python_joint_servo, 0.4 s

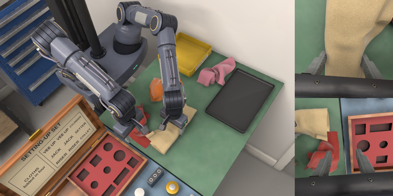R joints -9 25 -18 88 -14 66 -1, 488 -291 172, 0 0 -100, 0 -100 0, 50. L joints -25 75 16 51 -34 70 -42, 556 -117 27, 0 -1 -100, -100 -1 0, 70. Torso joints 524. Camera 889 -548 1091, -41 38 -83, 78 62 -10
right.servo_j([-0.164, 0.430, -0.307, 1.539, -0.239, 1.158, -0.022])
right.gripper.move(0.050)
left.servo_j([-0.440, 1.301, 0.277, 0.893, -0.601, 1.220, -0.739])
left.gripper.move(0.070)
torso.move(0.524)

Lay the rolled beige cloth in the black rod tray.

left.servo_j([-0.439, 1.280, 0.281, 0.871, -0.593, 1.260, -0.759])
left.gripper.move(0.060)
